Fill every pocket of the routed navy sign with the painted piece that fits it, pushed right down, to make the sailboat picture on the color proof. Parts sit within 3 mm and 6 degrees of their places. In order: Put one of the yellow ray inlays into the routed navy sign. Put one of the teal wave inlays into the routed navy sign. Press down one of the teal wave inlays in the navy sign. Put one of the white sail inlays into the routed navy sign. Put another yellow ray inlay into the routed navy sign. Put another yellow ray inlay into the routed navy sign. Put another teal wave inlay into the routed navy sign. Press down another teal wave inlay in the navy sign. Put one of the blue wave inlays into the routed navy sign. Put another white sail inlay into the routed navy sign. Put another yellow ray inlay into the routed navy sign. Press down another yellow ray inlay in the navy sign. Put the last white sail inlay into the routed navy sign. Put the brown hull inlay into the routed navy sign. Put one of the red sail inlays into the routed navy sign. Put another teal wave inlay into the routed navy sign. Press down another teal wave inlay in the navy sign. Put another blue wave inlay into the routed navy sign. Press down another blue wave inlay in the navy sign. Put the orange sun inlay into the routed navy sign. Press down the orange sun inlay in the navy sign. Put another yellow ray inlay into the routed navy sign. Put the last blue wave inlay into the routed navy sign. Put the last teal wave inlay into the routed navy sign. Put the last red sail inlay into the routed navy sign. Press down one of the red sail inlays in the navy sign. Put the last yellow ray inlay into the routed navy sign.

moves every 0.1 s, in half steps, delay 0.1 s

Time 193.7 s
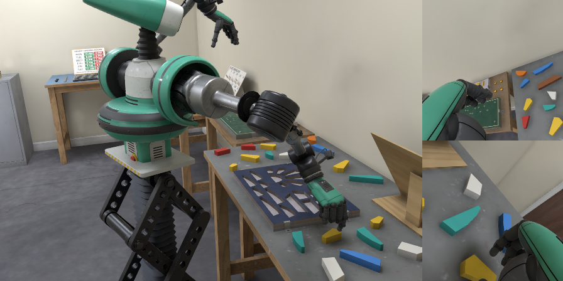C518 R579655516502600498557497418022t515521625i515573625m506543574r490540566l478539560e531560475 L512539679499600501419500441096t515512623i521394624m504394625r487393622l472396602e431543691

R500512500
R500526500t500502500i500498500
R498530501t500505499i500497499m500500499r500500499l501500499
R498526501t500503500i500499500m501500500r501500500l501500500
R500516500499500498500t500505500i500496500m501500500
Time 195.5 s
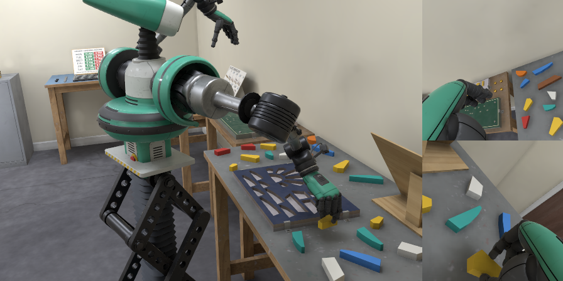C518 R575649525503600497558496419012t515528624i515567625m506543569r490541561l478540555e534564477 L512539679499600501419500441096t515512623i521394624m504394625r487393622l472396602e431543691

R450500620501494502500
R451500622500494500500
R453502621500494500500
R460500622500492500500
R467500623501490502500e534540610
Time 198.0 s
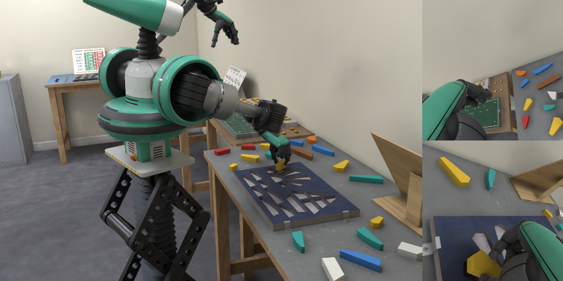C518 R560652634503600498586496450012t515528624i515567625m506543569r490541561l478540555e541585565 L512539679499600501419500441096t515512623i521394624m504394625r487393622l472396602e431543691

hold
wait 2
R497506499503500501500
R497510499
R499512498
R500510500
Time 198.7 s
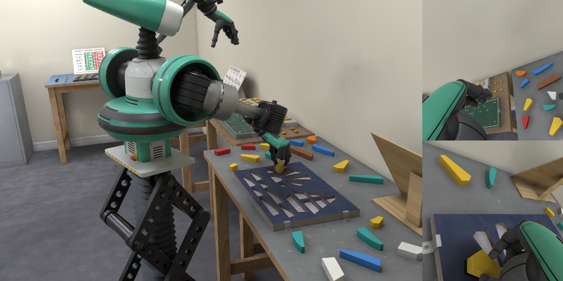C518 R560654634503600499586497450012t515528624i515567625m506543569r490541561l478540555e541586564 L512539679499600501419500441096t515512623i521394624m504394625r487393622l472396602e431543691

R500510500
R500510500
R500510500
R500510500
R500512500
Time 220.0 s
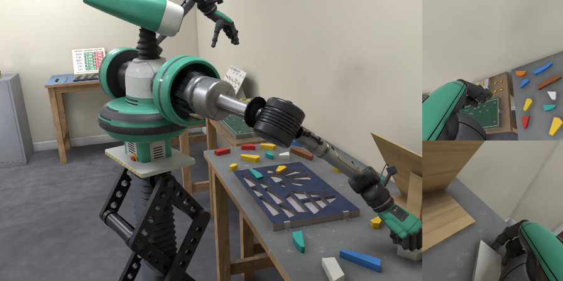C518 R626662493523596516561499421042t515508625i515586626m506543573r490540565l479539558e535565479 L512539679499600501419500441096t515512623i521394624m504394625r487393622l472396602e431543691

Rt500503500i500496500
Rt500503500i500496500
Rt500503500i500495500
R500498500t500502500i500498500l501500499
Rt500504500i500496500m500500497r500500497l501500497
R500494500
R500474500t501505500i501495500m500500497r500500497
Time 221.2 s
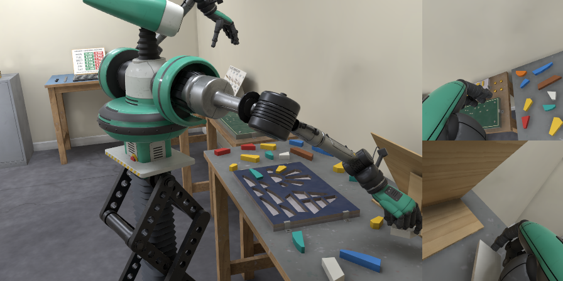C518 R622649507521596518573498431037t515511625i516581626m506544568r490541561l479540555e532559475 L512539679499600501419500441096t515512623i521394624m504394625r487393622l472396602e431543691

R457502621500450500500
R453502617501442502500
R447500606501434502500
R444500594502428499500
R442500582502424499500
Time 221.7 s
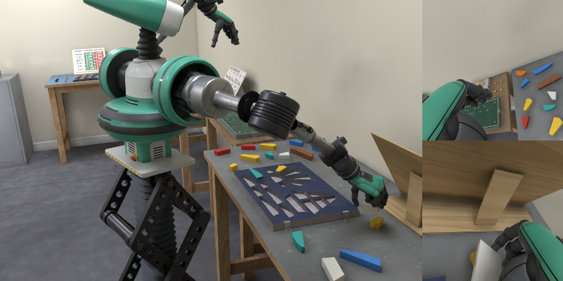C518 R608649537507596526598498481036t515511625i515581625m506544568r490541560l479540555e531559474 L512539679499600501419500441096t515512623i521394624m504394625r487393622l472396602e431543691

R444500572501424502500
R452498561501432502500
R457500552503438501500
R458500547501440502500
R460500542500444500500
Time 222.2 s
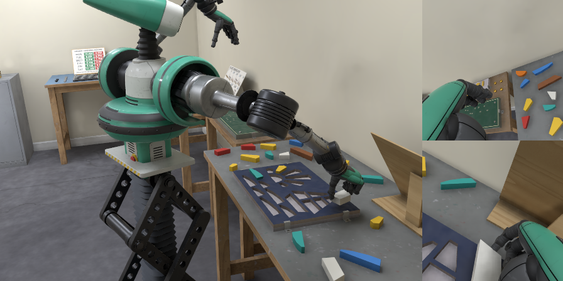C518 R595649553491596526593499538036t515511625i515581625m506544568r490541560l479540555e531559474 L512539679499600501419500441096t515512623i521394624m504394625r487393622l472396602e431543691

R462500541502446499500
R460500542500444500500
R458498545500438500500
R453498550501432502500
R449500554501428502500e527526533
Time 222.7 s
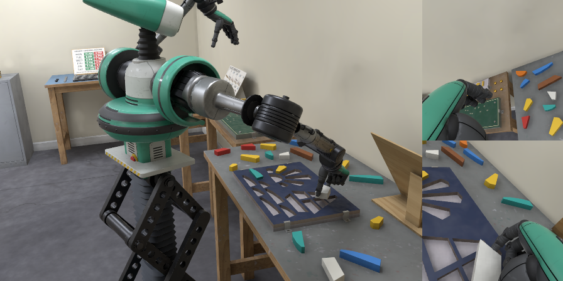C518 R582649566477596516554499584036t515511625i515581625m506544568r490541560l479540555e535564479 L512539679499600501419500441096t515512623i521394624m504394625r487393622l472396602e431543691

R447500555500428500500e531528540
R450502553500432500500e531530545
R459512540501446502500
R475524526501466502500
R487526511500482500500
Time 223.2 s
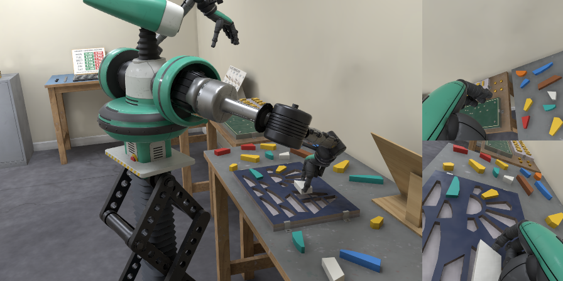C518 R571652577471596502503498600036t515511625i515581625m506544568r490541560l479540555e543572489 L512539679499600501419500441096t515512623i521394624m504394625r487393622l472396602e431543691

R495514503
hold
Rt499505499l500500499
hold
R501500502
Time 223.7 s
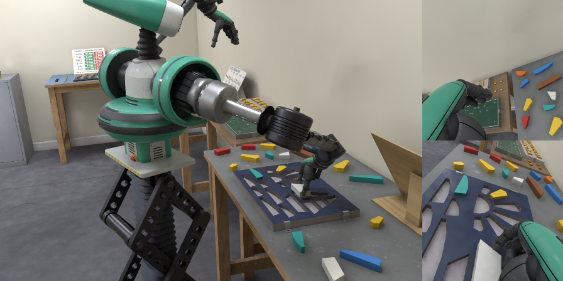C518 R570654578471596502500498600037t515511624i515581625m506544568r490541560l478540554e543573491 L512539679499600501419500441096t515512623i521394624m504394625r487393622l472396602e431543691

R502504504498500501500
R502508504496500502500
R501506502
R500506500
R500508500
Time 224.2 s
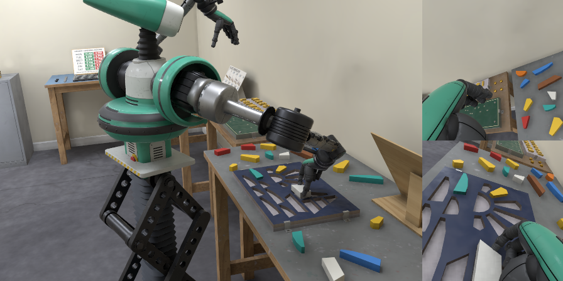C518 R570655578471596500500500600037t514511624i515581625m506544568r490541560l478540554e544574492 L512539679499600501419500441096t515512623i521394624m504394625r487393622l472396602e431543691

R500510500
R500512500
R500512500
R500510500t501505500i500495500
R500506500
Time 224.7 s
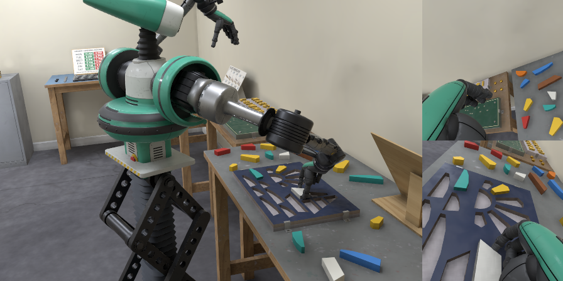C518 R570658578471596500500500600037t515511624i515581625m506544568r490541560l478540554e544575493 L512539679499600501419500441096t515512623i521394624m504394625r487393622l472396602e431543691

hold
hold
hold
R500500500
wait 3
Rt500504500i500497500
Rt500501500i500499500
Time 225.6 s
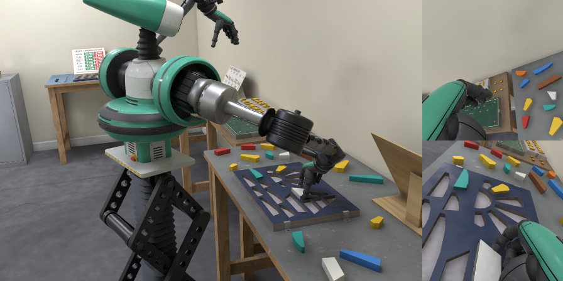C518 R570658578471596500500500600037t515511624i515581625m506544568r490541560l478540554e544575493 L512539679499600501419500441096t515512623i521394624m504394625r487393622l472396602e431543691

Rt500499500i500501500
Rt500498500i500501500
Rt500497500i500502500
Rt500497500i500502500
Rt500494500i500505500m500500501r500500501l500500501
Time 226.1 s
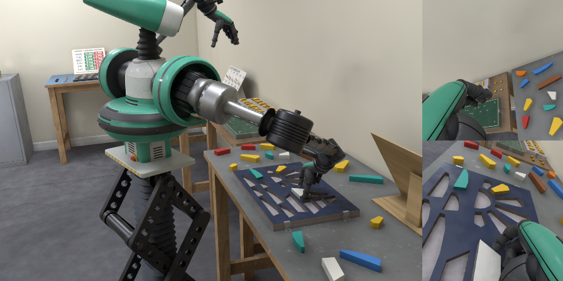C518 R570658578471596500500500600040t515508624i515583625m506544568r490541560l478540554e544575493 L512539679499600501419500441096t515512623i521394624m504394625r487393622l472396602e431543691

Rt500497500i500505500m500500504r500499503l500499503
Ri500505500m500500505r500499505l500499504
Rm500500505l501499504
R500496500i500501500l501500502
R500478500i500499500r500500502l501500502
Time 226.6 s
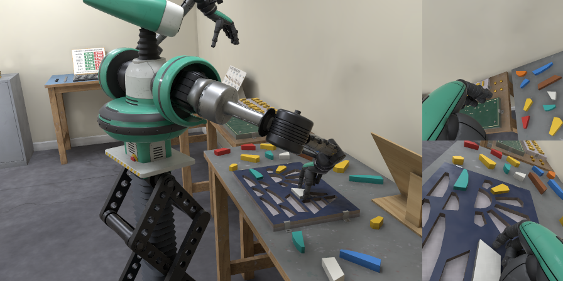C518 R570658578471596500500500600046t515505624i515589625m506543573r490540565l479539558e544575493 L512539679499600501419500441096t515512623i521394624m504394625r487393622l472396602e431543691

R499458498l500500501
R497444499
R497444499
R500466500
R500490500
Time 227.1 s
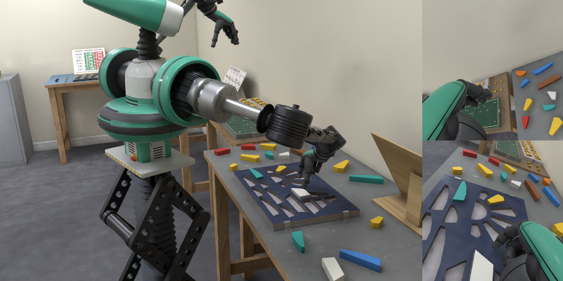C518 R570646578471596500500500600046t515505624i515588625m506543574r490540566l479539559e543571489 L512539679499600501419500441096t515512623i521394624m504394625r487393622l472396602e431543691

R500500500501500502500
hold
hold
B501501499
B505507496
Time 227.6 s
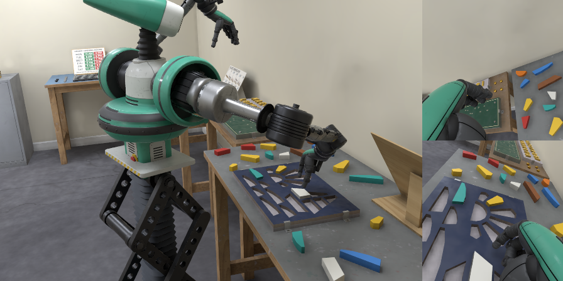C518 R570646578470596501500499600046t515505624i515588625m506543574r490540566l479539559e543571490 L512539679499600501419500441096t515512623i521394624m504394625r487393622l472396602e432543691

B513517491
B522527486
B530536482
R502500513 B534542479
B536543477
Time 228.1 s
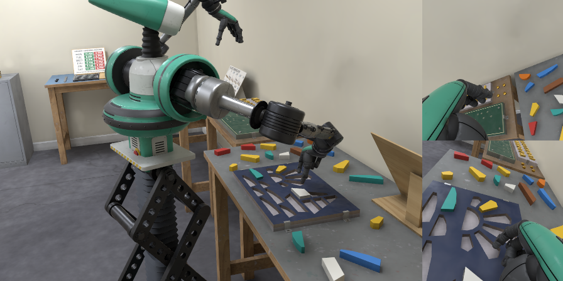C518 R572646591470595502506499600046t515505624i515588625m506543574r490540566l479539559e539571504 L519539695499600501416500446096t515512623i521394624m504394625r487393622l472396602e440543712

B535542477
B531538479
B525531483
B517521489
B509511495
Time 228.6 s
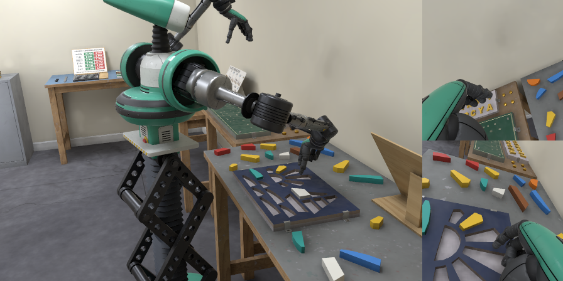C518 R575646607471595504513500599046t515505624i515588625m506543574r490540566l479539559e536571522 L530539715499600500412499452096t515512623i521394624m504394625r487393622l472396602e451543736

hold
hold
hold
hold
hold
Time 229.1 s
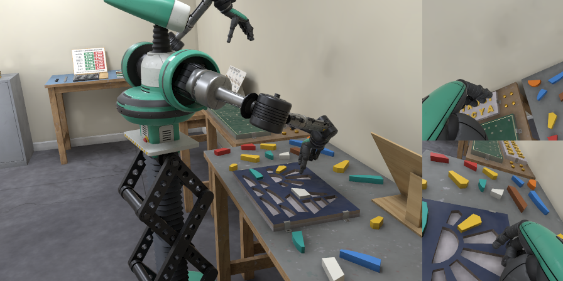C518 R575646607471596504513499599046t515505624i515588625m506543574r490540566l479539559e536571523 L530539714499600501412500452096t515512623i521394624m504394625r487393622l472396602e452543737

hold
hold
hold
hold
R511500508500514500500t500502500i500498500
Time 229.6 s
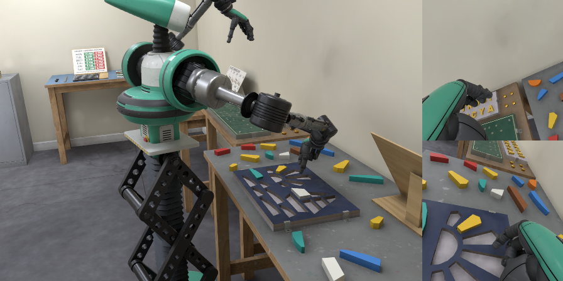C518 R575646607471596504513499599046t515505624i515588625m506543574r490540566l479539559e536571523 L530539714499600501412500452096t515512623i521394624m504394625r487393622l472396602e452543737

R525500519500530500500t500508500i500492500
R536502527500546500500i500493500
R543502533502556499500m500500499r500500499l500500499
R548502534501562497500t500501500m500500501r499500500l501500500
R549502536501566497500t500503500i500495500
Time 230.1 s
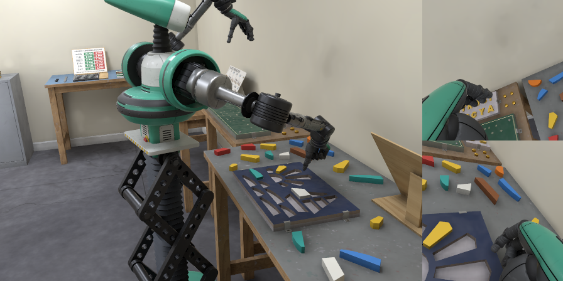C518 R585647614475596516554500584035t515513624i515581625m506543574r490540566l479539559e537571524 L530539715499600501412500452096t515512623i521394624m504394625r487393622l472396602e452543737

R547500537501564497500t500504500m500500501r500500501l500500501
R545500538501562497500
R546502540499562498500i500497500m500500499r501500500
R549502541499566498500t500505500i501495500m500500497r500500497l501501498
R553500541501570497500t500501500i500499500m500501500r500500499l501500500
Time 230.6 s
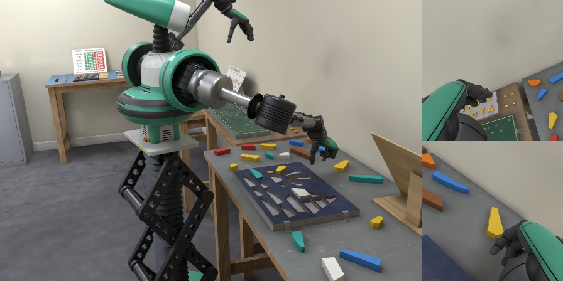C518 R598648625488596526592500540027t515517624i515574625m506543573r490540566l479539560e542575531 L530539715499600501412500452096t515512623i521394624m504394625r487393622l472396602e452543737

R554500542500572496500i500502500m500500501
R554502542498570496500r500500501l500500501
R552502543498570496500r500500501
R552502543499572498500
R552502543499572498500
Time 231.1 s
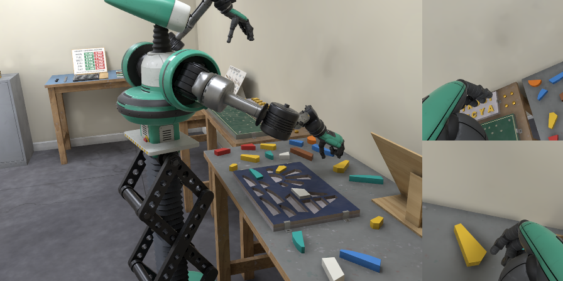C518 R614649636508596528597499476028t515517624i515576625m506543574r490540566l479539560e547586553 L530539715499600501412500452096t515512623i521394624m504394625r487393622l472396602e452543737

R549508541497566499500
R544516539496560497500
R529524528496544497500
R514530515499524498500
R506524504499510498500
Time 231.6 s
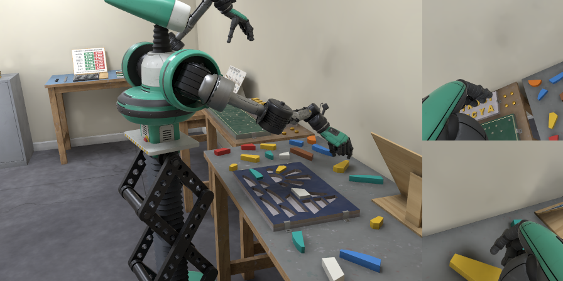C518 R624654645519596520577498436028t515517624i515576625m506543574r490540566l479539560e547590582 L530539715499600501412500452096t515512623i521394624m504394625r487393622l472396602e452543737

hold
R499502498
hold
hold
R500508500
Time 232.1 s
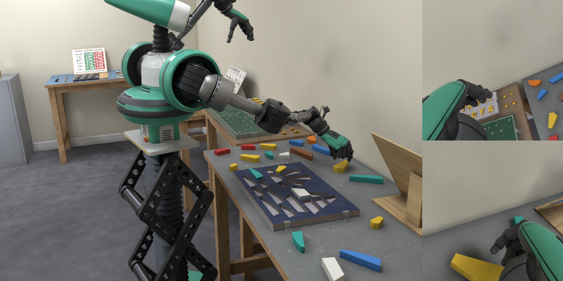C518 R624655644520596519576497435028t515517624i515576625m506543574r490540566l479539560e546590583 L530539715499600501412500452096t515512623i521394624m504394625r487393622l472396602e452543737

R500520500t500501500
R498528501t500502500i500498500
R498528501t500506499i500494499m500500498r500501498l500500498
R500520500500502500500t500504500i500495500m499500500r500501500l500499500
R500508500t500504500i500496500m500500501l500500501
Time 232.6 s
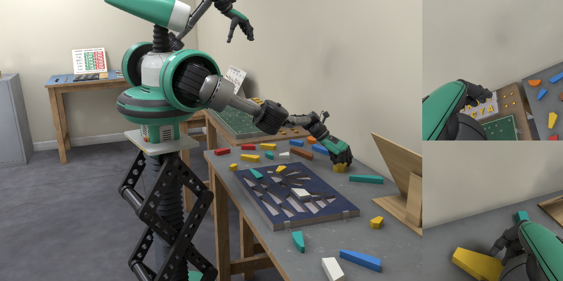C518 R624662644520596519576497435021t515522624i515572625m506543573r490541565l479539559e545592587 L530539715499600501412500452096t515512623i521394624m504394625r487393622l472396602e452543737

Rt500503501i500497501m500500501r500500501l500500501
Ri500496500
Rt500503500i500495500
Rt500502499i500497499
Rt500505499i500495499m500500498r500500498l500500498
Rm500500497r500500497l501500497
R500484500t500506499i501494499m500500497
R500462500m500500497r500500497l501501497
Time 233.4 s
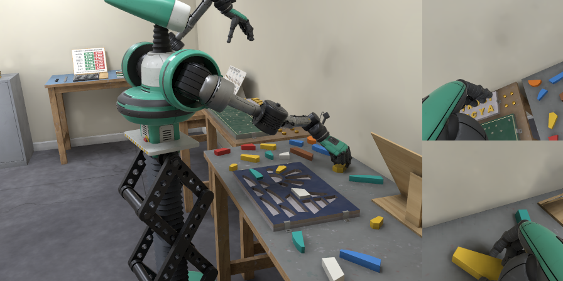C518 R624662644520596519575497434018t515524624i515569625m506543572r490541564l479539558e545592586 L530539715499600501412500452096t515512623i521394624m504394625r487393622l472396602e452543737

R493446495500486500500m500500497r500500497e521484447
R479442484500466500500m500500497e522482404
R464456471500448500500m500500497r500501498l500501498
R455476467501438502500m500501498
R450494467501432502500
